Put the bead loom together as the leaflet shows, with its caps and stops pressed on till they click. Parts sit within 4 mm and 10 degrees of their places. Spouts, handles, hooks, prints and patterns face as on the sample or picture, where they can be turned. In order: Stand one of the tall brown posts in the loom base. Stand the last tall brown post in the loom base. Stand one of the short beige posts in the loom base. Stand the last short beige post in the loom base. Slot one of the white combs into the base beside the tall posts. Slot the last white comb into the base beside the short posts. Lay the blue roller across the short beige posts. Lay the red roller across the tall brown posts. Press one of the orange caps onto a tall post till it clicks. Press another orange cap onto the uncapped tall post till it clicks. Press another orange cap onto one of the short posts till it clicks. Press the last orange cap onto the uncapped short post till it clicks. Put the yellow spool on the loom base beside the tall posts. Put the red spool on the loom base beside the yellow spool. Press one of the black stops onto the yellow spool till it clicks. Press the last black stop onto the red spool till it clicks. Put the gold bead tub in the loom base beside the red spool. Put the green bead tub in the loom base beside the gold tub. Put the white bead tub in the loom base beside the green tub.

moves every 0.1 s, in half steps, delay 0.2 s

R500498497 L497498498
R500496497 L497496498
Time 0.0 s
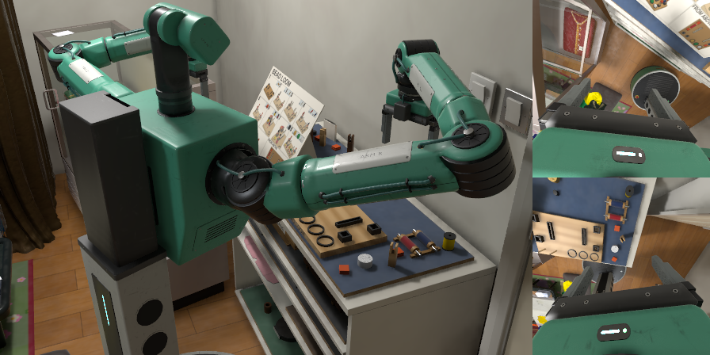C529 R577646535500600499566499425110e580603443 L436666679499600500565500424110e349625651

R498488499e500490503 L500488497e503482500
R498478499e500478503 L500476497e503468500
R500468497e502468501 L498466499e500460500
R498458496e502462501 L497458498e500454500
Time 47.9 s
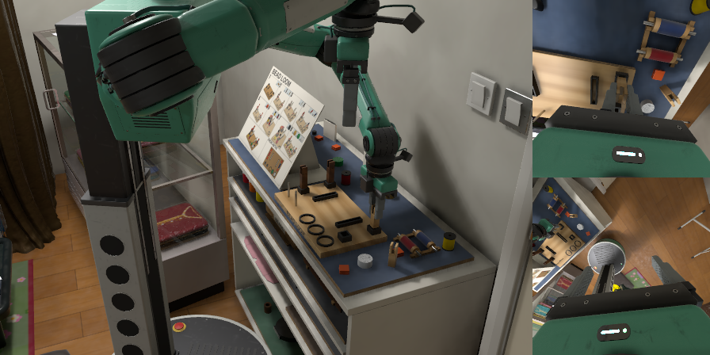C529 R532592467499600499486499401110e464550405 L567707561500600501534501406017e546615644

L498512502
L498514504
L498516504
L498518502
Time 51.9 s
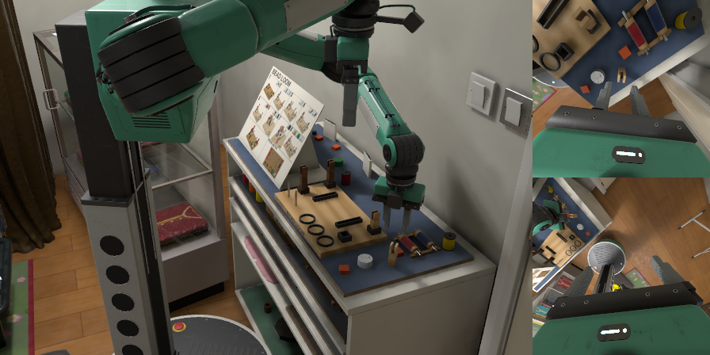C529 R532592467499600499486499401110e464550405 L573699531500600500588500453034e548618618

L498514502
hold
hold
hold
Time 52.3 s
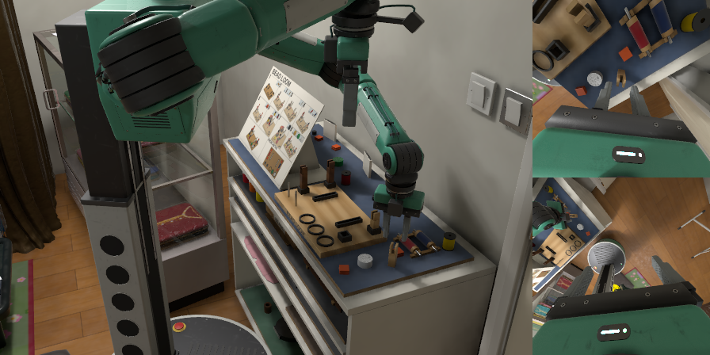C529 R532592467499600499486499401110e464550405 L574704531500600500590499457034e547621617

L498512502502500500500
L496528502
L496542502e492518481
L500546502e492518479
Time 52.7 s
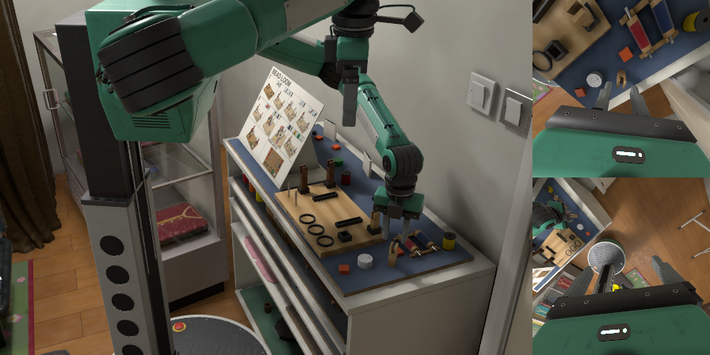C529 R532592467499600499486499401110e464550405 L573706531500600500590500457034e547622616

L498540502
L498530502
L500514502
L498504502
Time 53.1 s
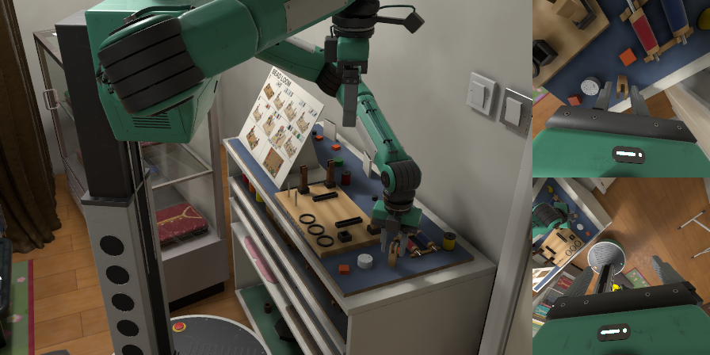C529 R532592467499600499486499401110e464550405 L573716531500600501590500457034e545626613

hold
L498498502500500500475
hold
hold
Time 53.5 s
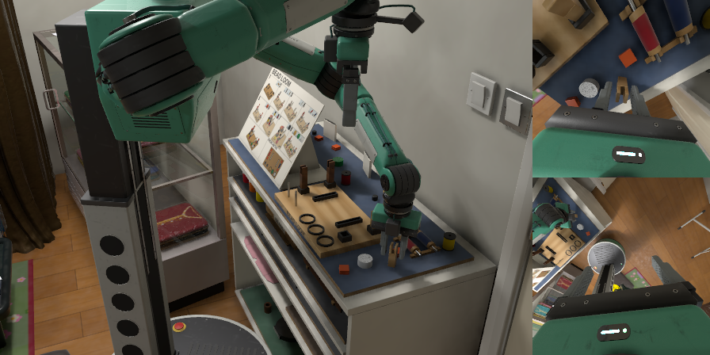C529 R532592467499600499486499401110e464550405 L573717531500600501590500457031e544627613

hold
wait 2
L498478504500504500500
L498460504500508500500
L493460507500518500500
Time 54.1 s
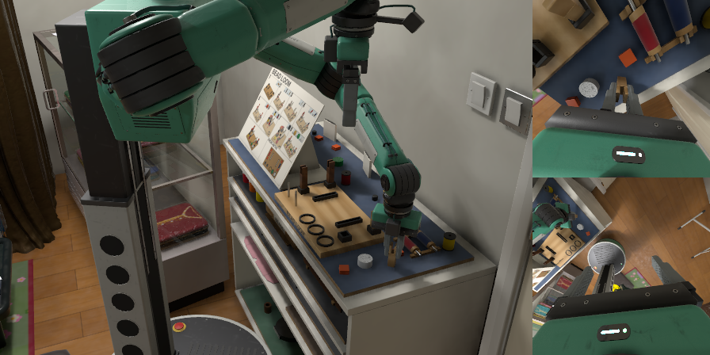C529 R532592467499600499486499401110e464550405 L573717531500600501590500456018e544627612

L485466511500528500500
L474472522500534500500
L462476534500534500500e508480541
R498498504 L453474546500534500500e509474549
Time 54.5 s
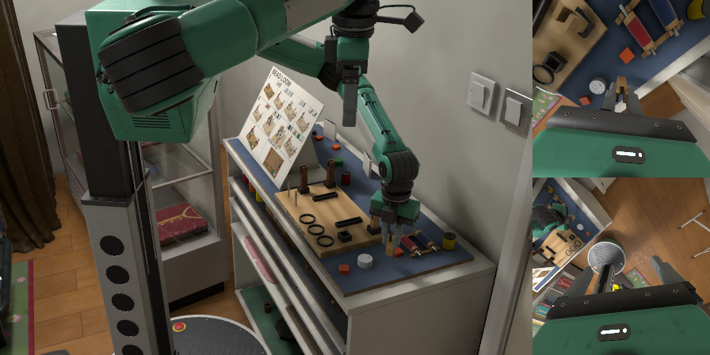C529 R532592467499600500486499401110e464550405 L571709532501600501582500442018e546623616

L444472553500536500500
L440472556500536500500
L440472554502536502500
L443474547502534502500
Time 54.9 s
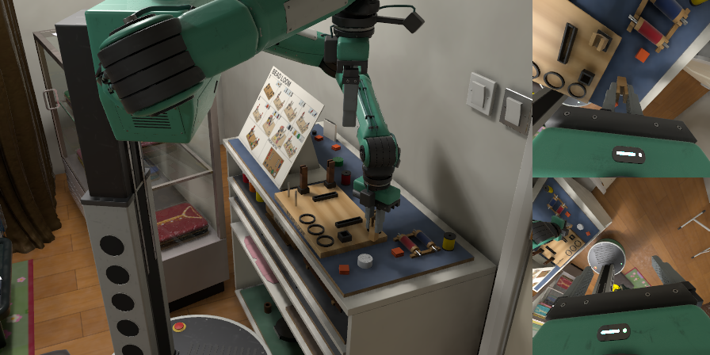C529 R532592467499600500486499401110e464550405 L562704541501600500565499424018e548618628

L448478537500532500500e498482536
L457490528500528500500e500486524
L468502519500520502500e499496512
L483514510500510502500
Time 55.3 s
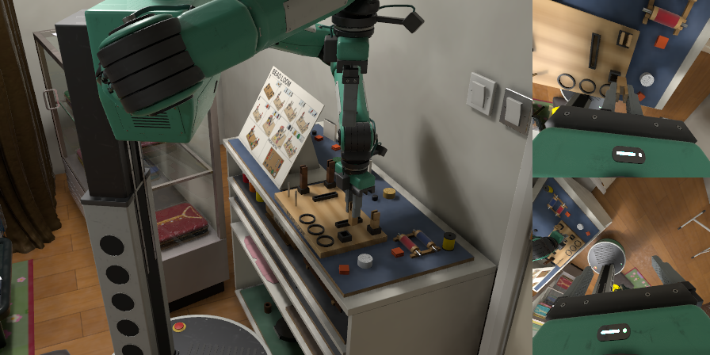C529 R532592467499600499486499401110e464550405 L549698552501600500541500409018e547613640

L493522505500504500500
L498526502
L498522502
L498512502
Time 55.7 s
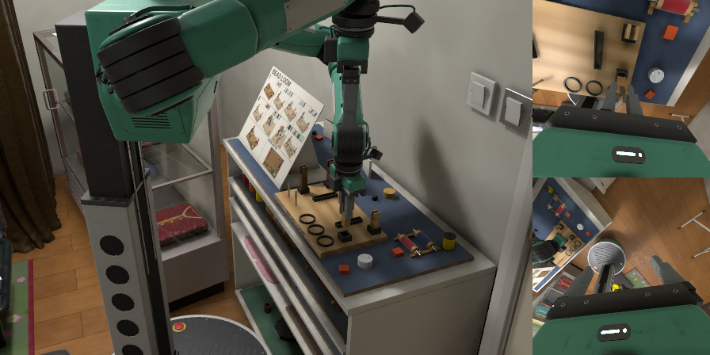C529 R532592467499600499486499401110e464550405 L546702554501600500534500406018e547614641

L500504502
hold
hold
L498498502
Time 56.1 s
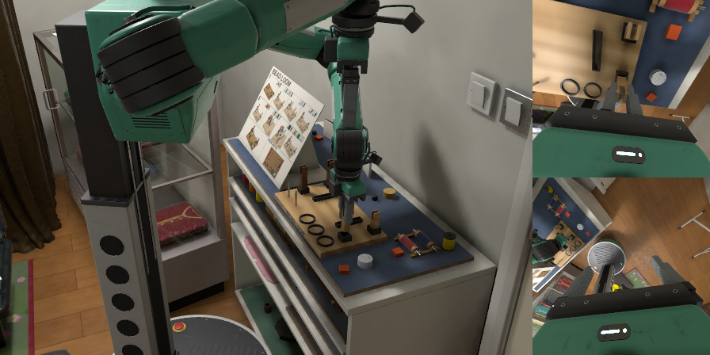C529 R532592467499600499486499401110e464550405 L546705554501600500534500406018e546616641

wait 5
L498500502
L496504500
L496508500500500498500
L496510502
L496510502
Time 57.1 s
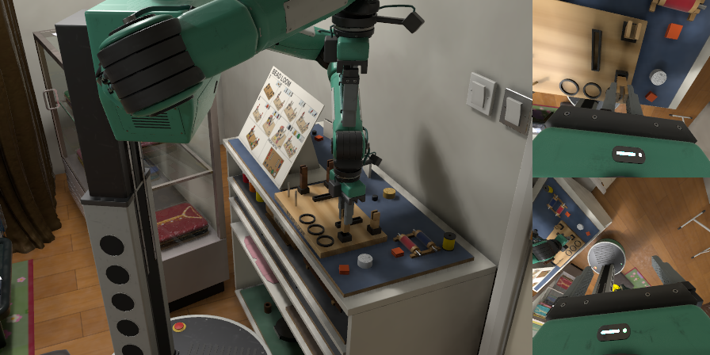C529 R532592467499600499486499401110e464550405 L545706553501600500534500406018e546617641

L498508502
L500508504
L500510504
L500510502
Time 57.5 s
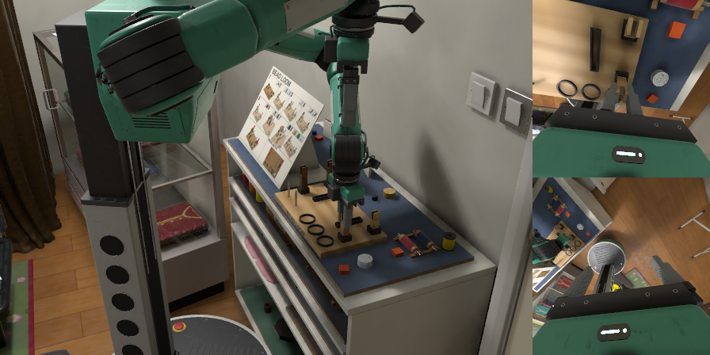C529 R532592467499600499486499401110e464550405 L545708553501600500534500406018e546618640

L498512502
L498514502
L498516502
L498518502
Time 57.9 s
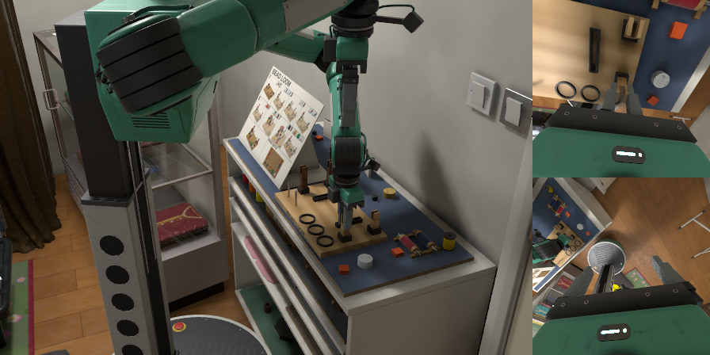C529 R532592467499600499486499401110e464550405 L545710553502600500534500406018e545619640

L498520502
L498522502e499506494
L498522502
L498520502
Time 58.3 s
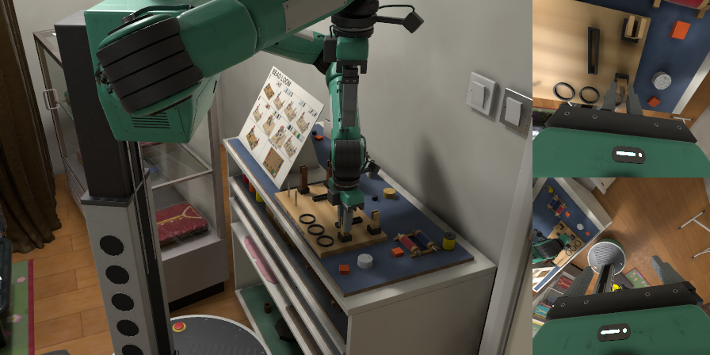C529 R532592467499600499486499401110e464550405 L545711553502600500534500406018e545620639

L500498502
L498498502
hold
hold
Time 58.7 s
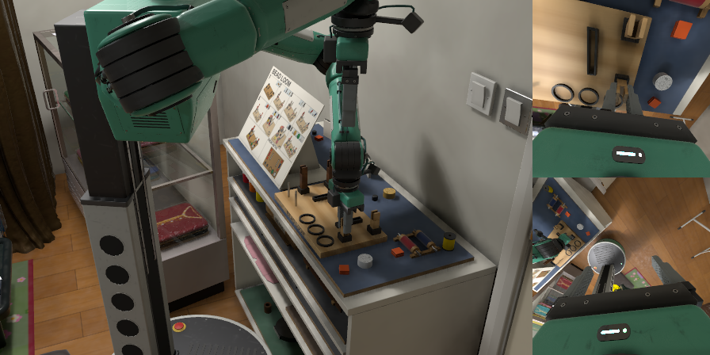C529 R532593467499600499486499401110e464550405 L545712553501600500534500406018e545620639

hold
hold
L498498502500500500511
hold
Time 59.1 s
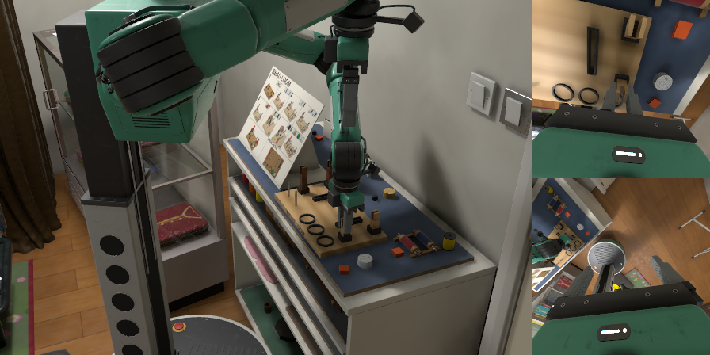C529 R532592467499600499486499401110e464550405 L545712553501600500534500406017e545620639

hold
hold
hold
L498484502
L498462502
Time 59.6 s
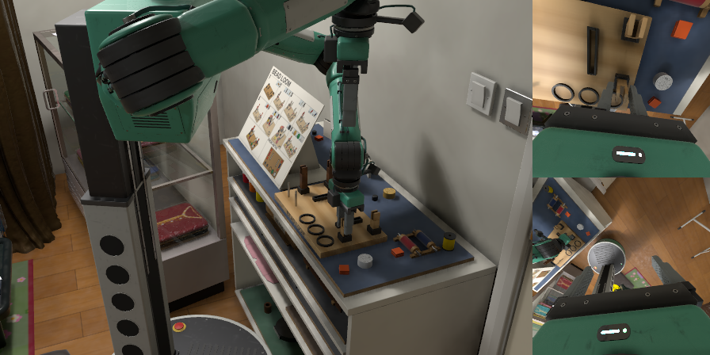C529 R532592467499600499486499401110e464550405 L545712553501600501534500406028e545620639

L500450502
L499448506500500500496
L502456516500492500500e504474517
L509464531502484500500e502474524
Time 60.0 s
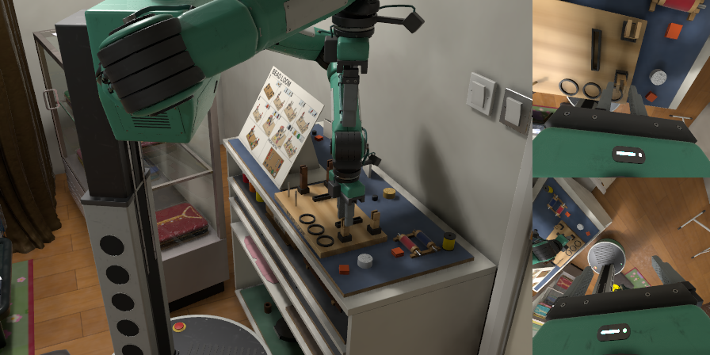C529 R532592467499600499486499401110e464550405 L545704553501600500534500406028e546617640

L515470552506478501500e496478538
L519474570508470499500e491480549
L522476581508466499500e486478557
L520480586510466499500e482482561
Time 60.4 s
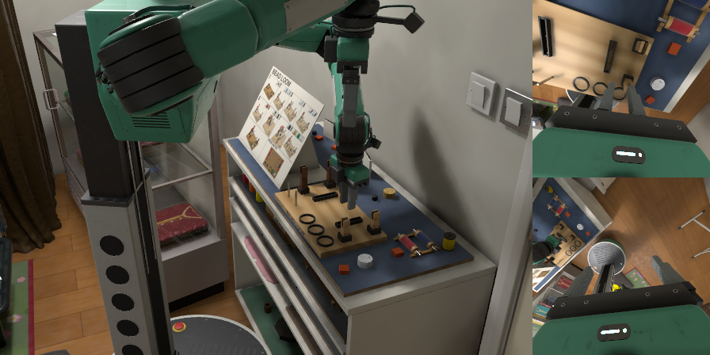C529 R532593467499600500486499401110e464550405 L548697562501600504547503412024e546611647

L519484594512466497500e480480560
L518484600513464495500e476480562
L520486604513466495500e472480563
L520492606513466495500e470482559
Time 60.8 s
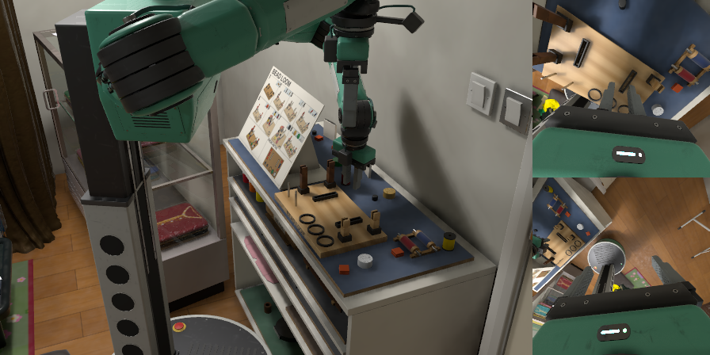C529 R532592467499600499486499401110e464550405 L553693581501599512569508428024e542607660

L523494609513466495500e468480557
L526496607513466495500
L530500603513466495500
L530504599513466495500
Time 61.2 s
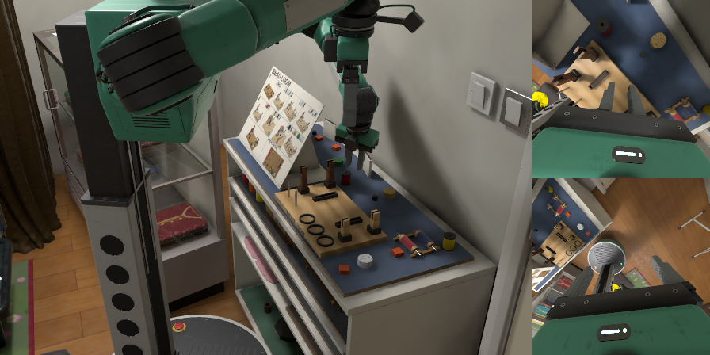C529 R532592467499600499486499401110e464550405 L558691605500598521585511449024e535602675

L533504594513466493500e477492530
L533506590513468493500e482494522
L534508584513468491500e486496517
L532510580513466489500e491502509
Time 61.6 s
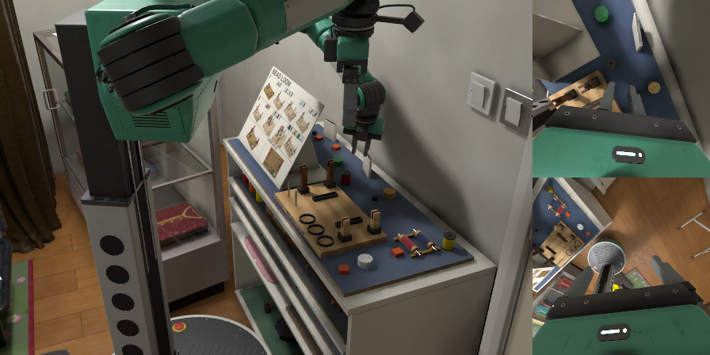C529 R532592467499600499486499401110e464550405 L566692626498595530596510474024e528600684

L533512572511468489500e493504505
L532516565511470489500e498508500
L525520549509476491500e503512494
L517524534507484493500e505512492
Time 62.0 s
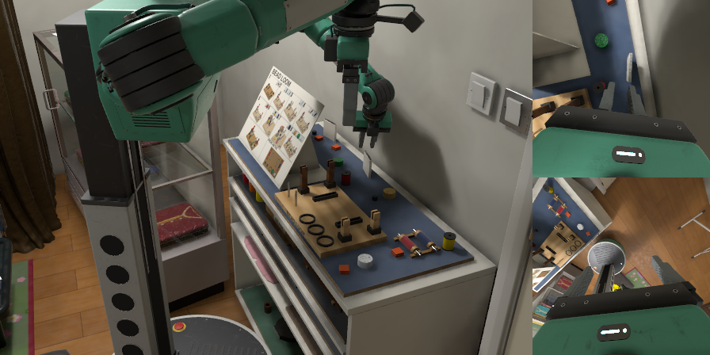C529 R532592467499600499486499401110e464550405 L574695643496593538600504500024e525600688

L508524517502492496500
L502522504500498498500
L500514500
L498506500
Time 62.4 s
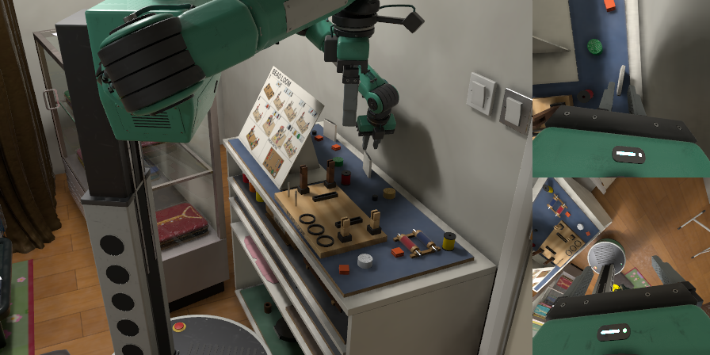C529 R532592467499600499486499401110e464550405 L577701650495591540599500511024e525602687

hold
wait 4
L496498500
hold
hold
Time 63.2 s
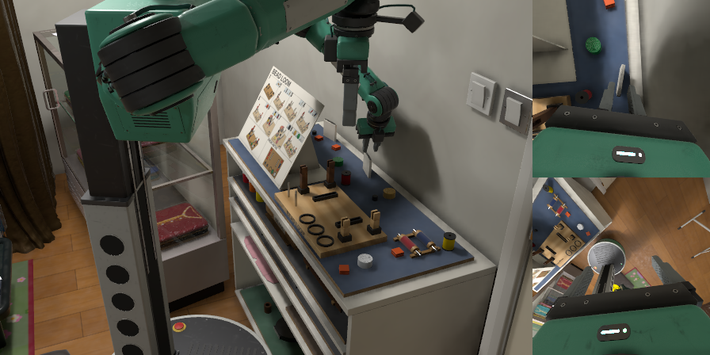C529 R532592467499600499486499401110e464550405 L578702650496591541599500511024e525603686

L498512498
L498526498502498500500
L498536498
L498542500
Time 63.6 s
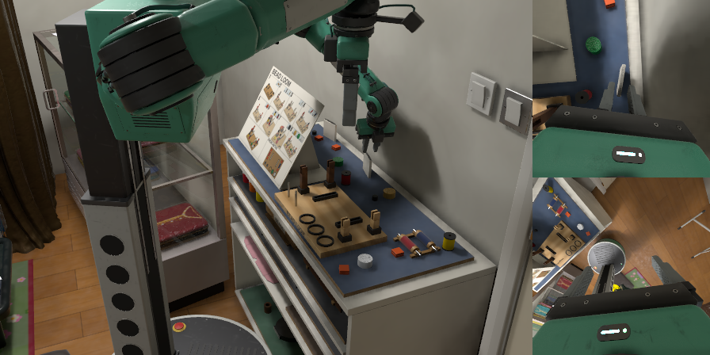C529 R532592467499600499486499401110e464550405 L577703649496591541599500511024e525604686

L498538502
L498526500
L498512500
hold
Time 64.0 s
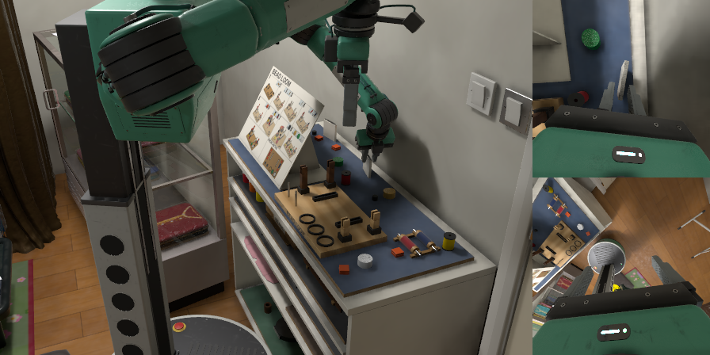C529 R532592467499600499486499401110e464550405 L577712649495591541599500512024e527609683

hold
L498498500500500500476
hold
hold
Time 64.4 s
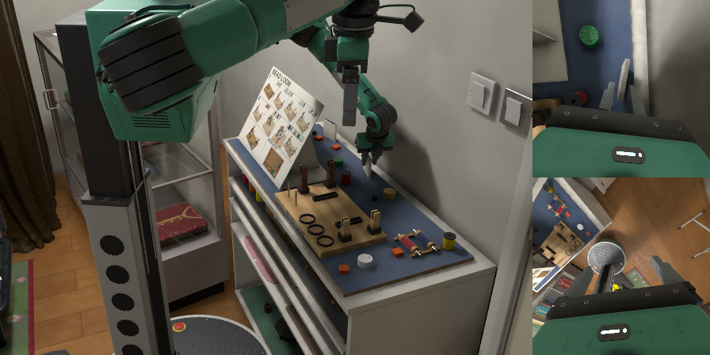C529 R532592467499600499486499401110e464550405 L577714649495591541599500511024e527610682

hold
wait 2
L496482498500502500500e504486500
L493466493500506502500
L488458483498516504500
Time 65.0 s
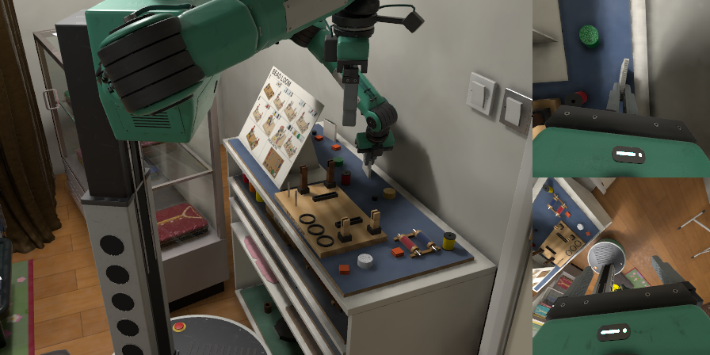C529 R532592467499600499486499401110e464550405 L577714649495591541599500511007e527610682

L479458472496526504500
L474460463496532504500
L470468459495534506500
L469472453496536504500
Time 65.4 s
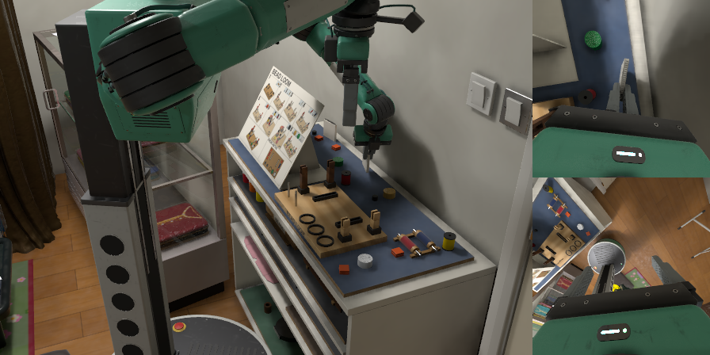C529 R532592467499600499486499401110e464550405 L575706645498592540600502499007e526605685

L463476448496536502500e506486497
L459480446496534500500
L456482441496534498500
L449484443496536498500
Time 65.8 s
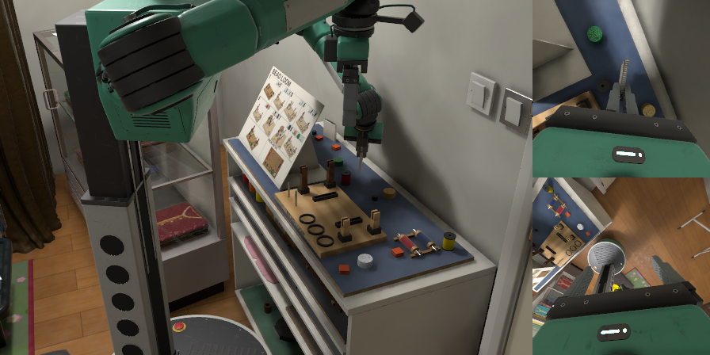C529 R532592467499600499486499401110e464550405 L568700635507593536596504472007e525602686

L445484444496536498500
L443486448498536498500e509500491
L442486452498536498500e511498487
L446488456500536498500
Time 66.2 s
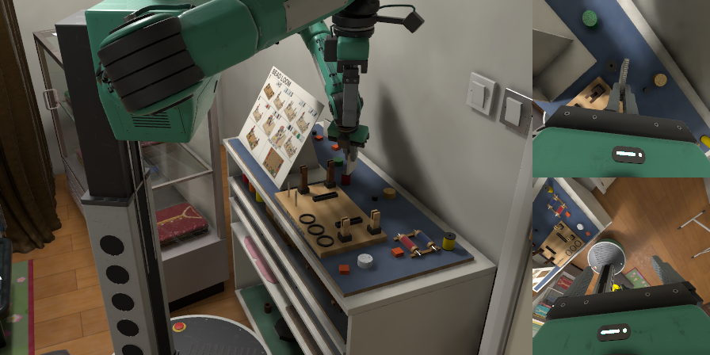C529 R532592467499600499486499401110e464550405 L557696622518594530585501447007e526602686

L449492463500536498500
L453496469500536496500
L457500472502536496500
L462504476504534496500e514506483
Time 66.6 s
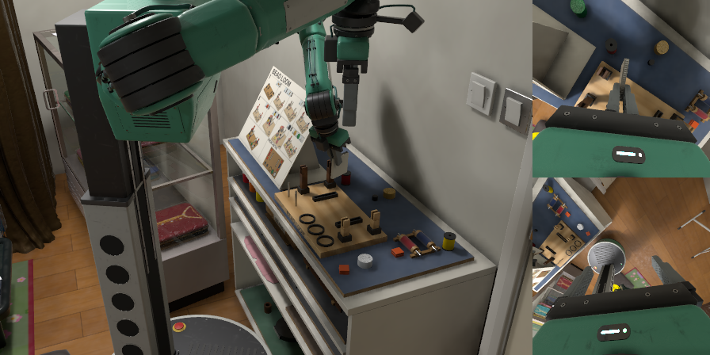C529 R532592467499600499486499401110e464550405 L545694613527593523567499425007e528602684

L468508479504534496500e514506481
L476514483502528496500e507512487
L481520490502520496500e505516488
L488524497502512498500e505514488
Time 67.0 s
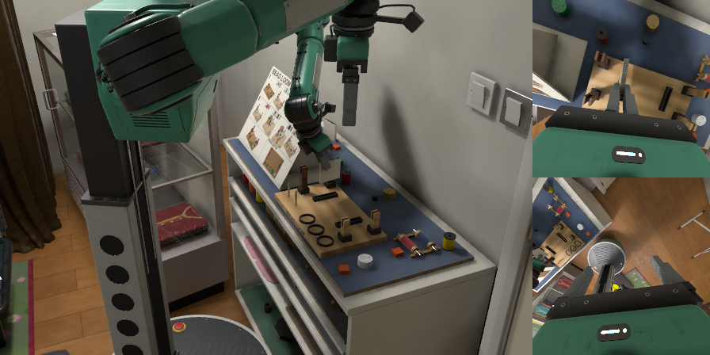C529 R532592467499600499486499401110e464550405 L537695607536592517544500410007e530604681

L494526499
L496526500500502500500
L498522500
L498512502
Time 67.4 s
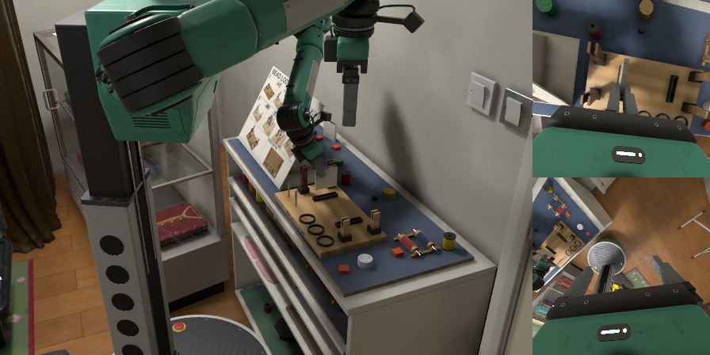C529 R532592467499600499486499401110e464550405 L534700605539591515535500406007e531608678

L498504502
hold
L500498500
hold
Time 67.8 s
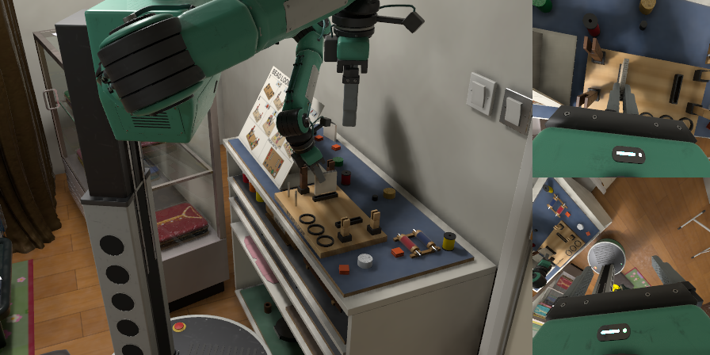C529 R532592467499600499486499401110e464550405 L534704605539591514534500406007e530610678

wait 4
L498500502
L498504502
L498508502498500500500
L498508500
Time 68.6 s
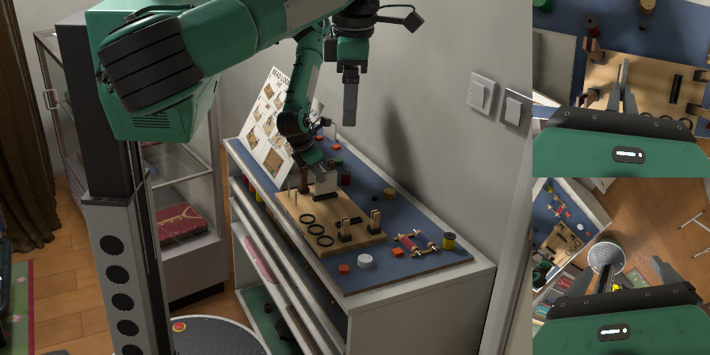C529 R532592467499600499486499401110e464550405 L535704605539591514534500406007e530610678

L498508502
L498510502
L498510500
L498510500e507500491
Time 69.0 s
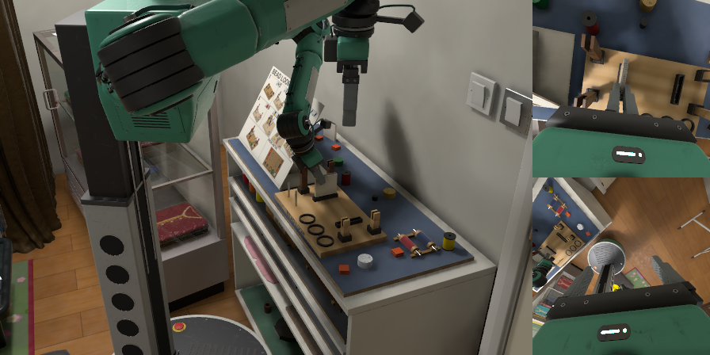C529 R532592467499600499486499401110e464550405 L535706605539591513534499406007e530611678

L498510500e507500491
L500508500e503504494
L498506502
hold
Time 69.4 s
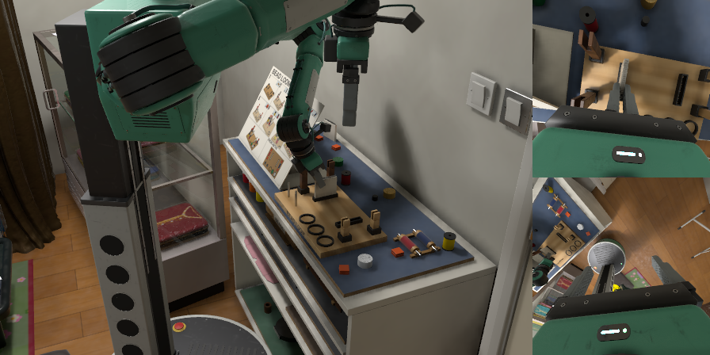C529 R532592467499600499486499401110e464550405 L535708605539591514534499406007e531612677

hold
hold
L498498502
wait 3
L500500500500500500511
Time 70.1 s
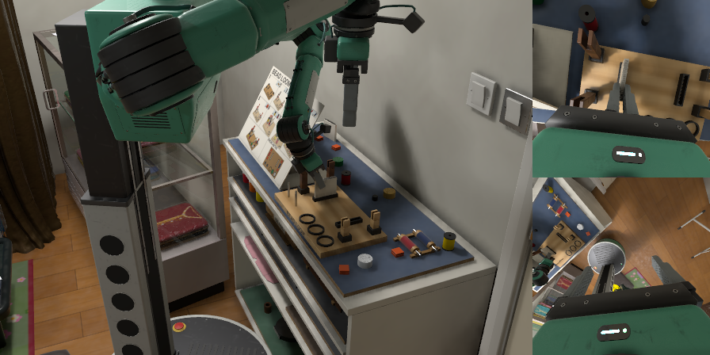C529 R532592467499600499486499401110e464550405 L534709605539591513534499406007e531612677

hold
hold
hold
L498490502
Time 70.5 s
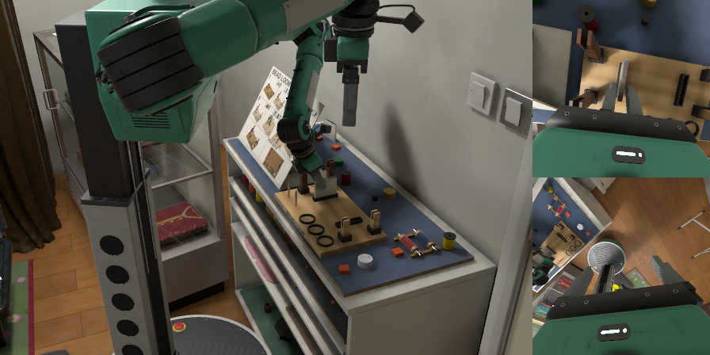C529 R532592467499600499486499401110e464550405 L535709605539591513534499406018e531612677

L496474502
L498460502500500500540
L502452502500500500540e503468510
L511444507500500500540
